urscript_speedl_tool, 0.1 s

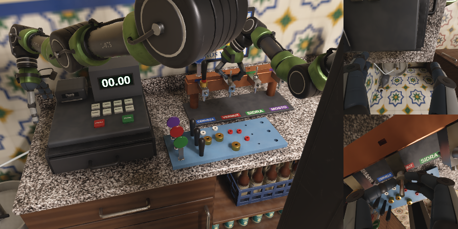R 228 605 1043, -1 100 0, 99 1 -14, 14, tips 0 -16 129, 12 15 131, -12 15 131. L -478 538 785, 0 100 0, 9 0 -100, 126, tips 0 75 145, 12 -74 147, -12 -74 147. Base. Camera 1687, -2 60 80, 100 4 0

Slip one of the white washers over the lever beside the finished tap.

speedl(in_tool([-0.006, 0.001, -0.012, 0.00, 0.00, 0.00]), a=5) # right
rq_move(231) # right
set_thumb([0.000, 0.000, 0.000]) # right
set_index([0.000, 0.000, 0.000]) # right
set_middle([0.000, 0.000, 0.000]) # right
speedl(in_tool([0.000, 0.000, 0.000, 0.00, 0.00, 0.00]), a=5) # left
rq_move(0) # left
set_thumb([0.000, 0.000, 0.000]) # left
set_index([0.000, 0.000, 0.000]) # left
set_middle([0.000, 0.000, 0.000]) # left
set_base([0.000, 0.000, 0.00])
